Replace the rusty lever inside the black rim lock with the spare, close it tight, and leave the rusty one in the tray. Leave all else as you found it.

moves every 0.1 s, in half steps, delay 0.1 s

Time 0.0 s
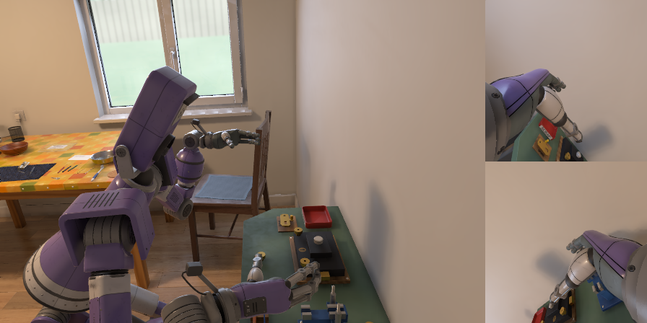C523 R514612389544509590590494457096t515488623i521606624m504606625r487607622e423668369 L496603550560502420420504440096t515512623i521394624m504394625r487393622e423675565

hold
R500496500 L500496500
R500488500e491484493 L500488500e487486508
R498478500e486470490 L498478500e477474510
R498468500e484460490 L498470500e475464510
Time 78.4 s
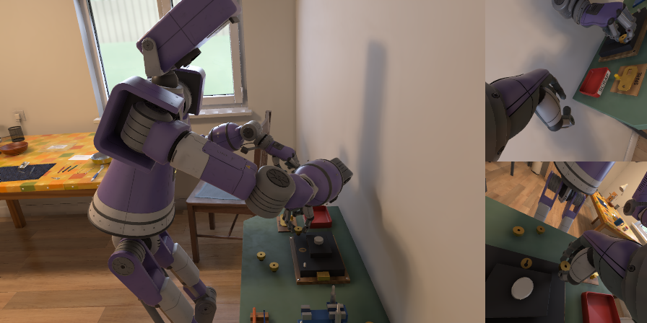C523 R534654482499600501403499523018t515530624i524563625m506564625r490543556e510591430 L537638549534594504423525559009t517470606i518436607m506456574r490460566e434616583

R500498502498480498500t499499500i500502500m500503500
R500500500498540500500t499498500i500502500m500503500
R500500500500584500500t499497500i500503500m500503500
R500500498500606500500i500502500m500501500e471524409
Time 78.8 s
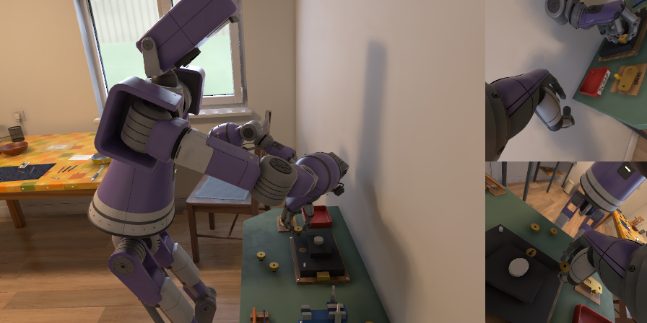C523 R534654483500600500400500507024t515528624i524566625m506567625r490543556e511589434 L537638549534594504423525559009t517470606i518436607m506456574r490460566e434616583

R500498498500610500500t500498500i500502500m500501500r500498504
R498498498500612500500t500498500m501501500r500499505
R498498498500612500500i500501500r500499506
R500500498502612500500r500499506
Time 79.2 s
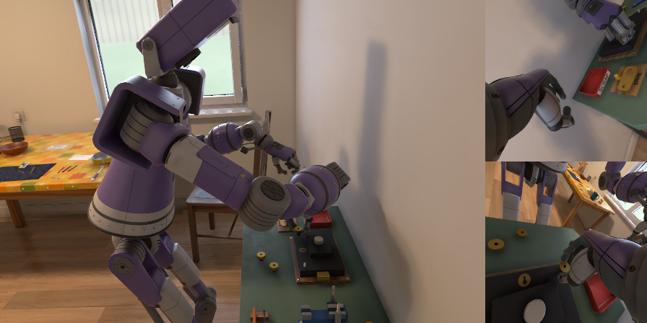C523 R534654482500600499433500574028t515525624i524569625m506569625r490541559e504594415 L537638549534594504423525559009t517470606i518436607m506456574r490460566e434616583

R500500500502610500500r500499505e443510421
R498500500502610500500
R496498503502608498500e434534461
R496498503502604498500t500499501m500501501
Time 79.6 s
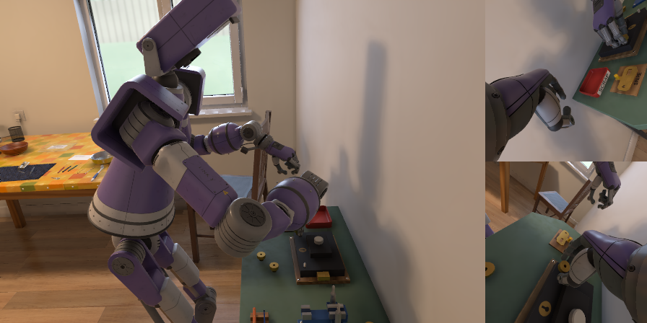C523 R534654482499600499508501600030t515525624i524569625m506569625r490540565e492597399 L537638548534594504423525559009t517470606i518436607m506456574r490460566e434616583

R498500502500604498500
R500500502500606498500
R500500502500610498500
R502500500500610498500
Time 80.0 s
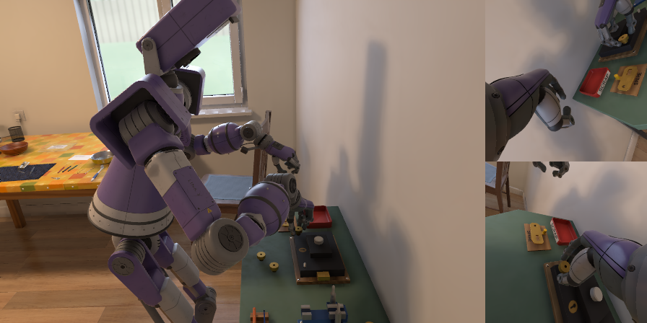C523 R533654482499600500580501559031t515524625i524569625m507570626r490540566e478612403 L537638549534594504423525559009t517470606i518436607m506456574r490460566e434616583

R500500502500614498500
R500500502498612498500
R500500502498610500500t500503500i500499500m500497500
R500502502498612500500t500506500i500495500m500494500e497526626
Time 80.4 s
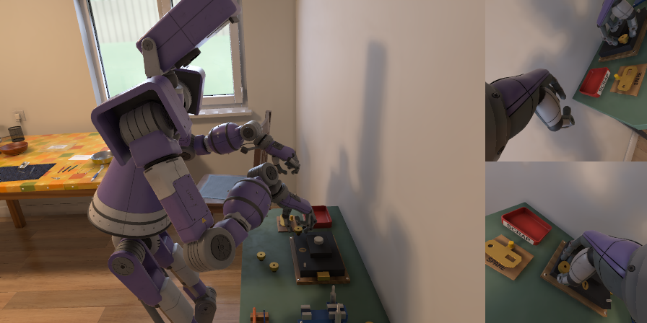C523 R534654482500600501600500493031t515524625i524569625m507570626r490540566e472622419 L537638549534594504423525559009t517470606i518436607m506456574r490460566e434616583

R498502502496606501500t500506500
R498500502496576501500t500505500i500495500m500495500
R498500502498532500500t501506498i499498499m500497498
Rt502515495i498494498m499492496r500500498
